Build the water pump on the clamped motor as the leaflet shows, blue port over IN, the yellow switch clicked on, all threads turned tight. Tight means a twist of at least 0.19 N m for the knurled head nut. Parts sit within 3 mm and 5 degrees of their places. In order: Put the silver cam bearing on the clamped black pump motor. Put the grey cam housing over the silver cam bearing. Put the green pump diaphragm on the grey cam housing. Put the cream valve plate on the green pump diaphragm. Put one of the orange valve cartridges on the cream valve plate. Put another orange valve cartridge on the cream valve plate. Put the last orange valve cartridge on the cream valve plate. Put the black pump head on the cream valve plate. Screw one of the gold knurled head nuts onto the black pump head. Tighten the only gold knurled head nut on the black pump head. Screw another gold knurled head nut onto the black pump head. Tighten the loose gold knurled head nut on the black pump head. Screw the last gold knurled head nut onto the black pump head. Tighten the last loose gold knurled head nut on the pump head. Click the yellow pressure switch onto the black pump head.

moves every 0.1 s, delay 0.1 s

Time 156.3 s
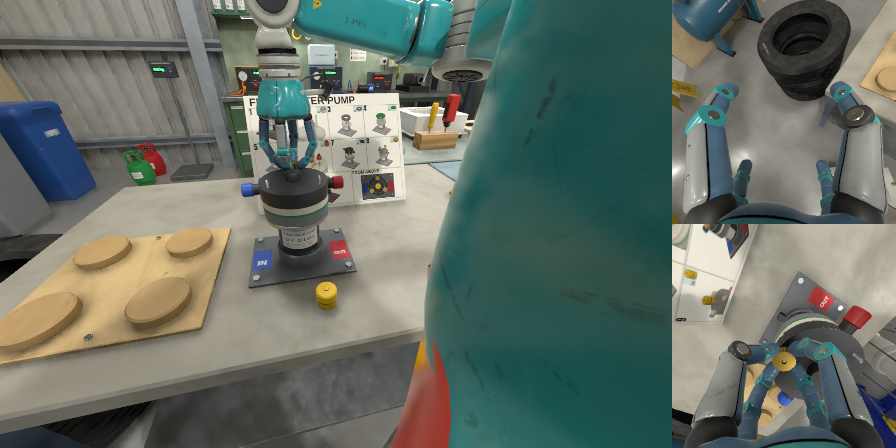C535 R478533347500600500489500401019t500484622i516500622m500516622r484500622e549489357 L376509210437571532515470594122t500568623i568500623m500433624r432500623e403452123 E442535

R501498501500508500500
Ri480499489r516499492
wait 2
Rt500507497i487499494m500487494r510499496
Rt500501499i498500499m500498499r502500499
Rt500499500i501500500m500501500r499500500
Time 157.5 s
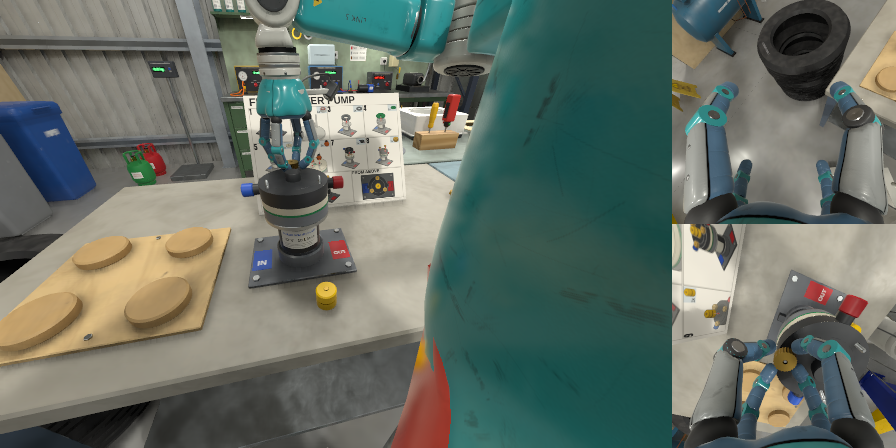C535 R478533347500600500479500402031t500478622i522500622m500523622r478500622e549488357 L376509210437571532515470594122t500568623i568500623m500433624r432500623e403452123 E442535

Rt500498501i502500501
hold
Rt500499500i501500500
hold
R501496500
R501491500
R500488499
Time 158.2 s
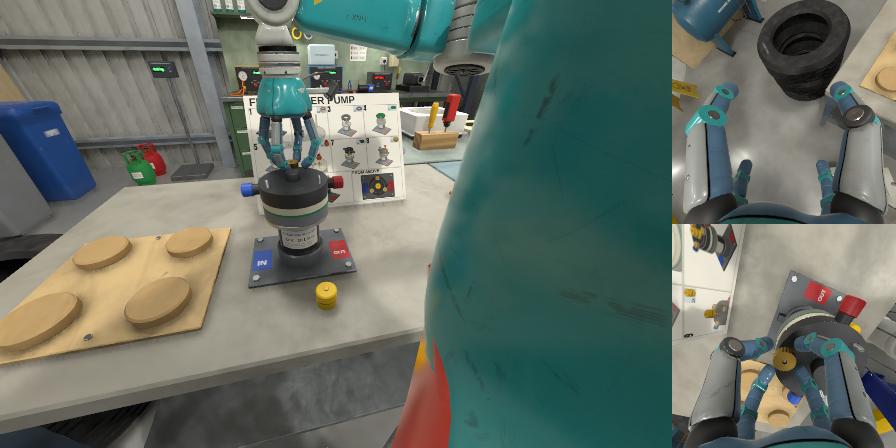C535 R478532347500600499479500402036t500475623i524500623m500525623r476500623e549487357 L376509210437571532515470594122t500568623i568500623m500433624r432500623e403452123 E442535

R500492499e498505499
Re498513497
R503498501501499500500t500498500i502500500m500502500r497500500e499515496
R511491504503493500500e509502499
R520484508506486500500e520486502
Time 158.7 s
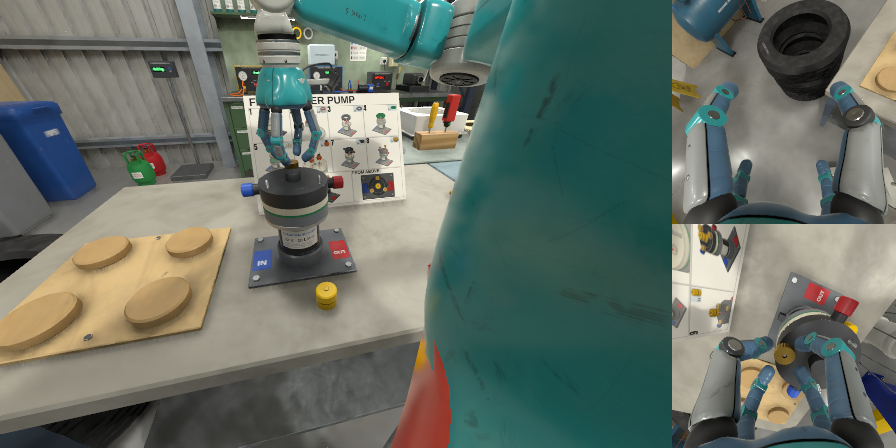C535 R480528348500600502483502401039t500474623i526500623m500526623r474500623e550491356 L376509210437571532515470594122t500568623i568500623m500433624r432500623e403452123 E442535

R529483513509480500500e531478501
R536487516510476499500
R539491517511474498500
R539495517511474497500
R535498516510477496500
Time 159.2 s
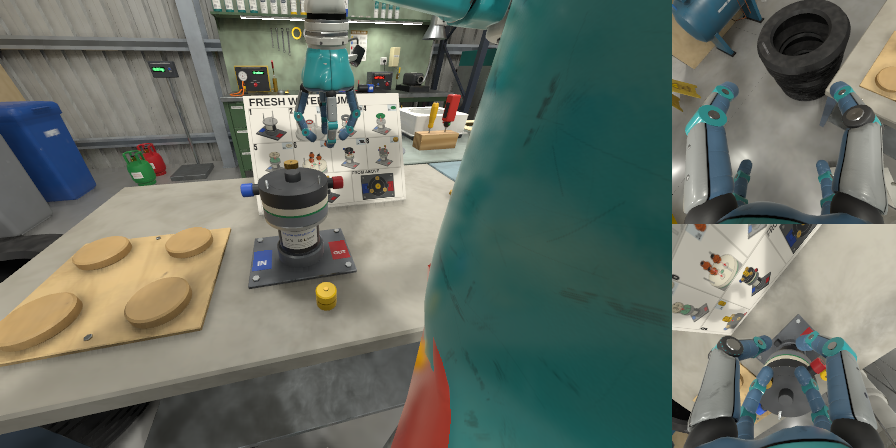C535 R499523357497598520527520406040t500473623i526500623m500527623r473500623e572474354 L376509210437571532515470594122t500568623i568500623m500433624r432500623e403452123 E442535

R530500514509480496500
R527501512508483496500
R521501509507486496500e514454485
R515502506505489497500e511484490
R514503506504490497500e517516494
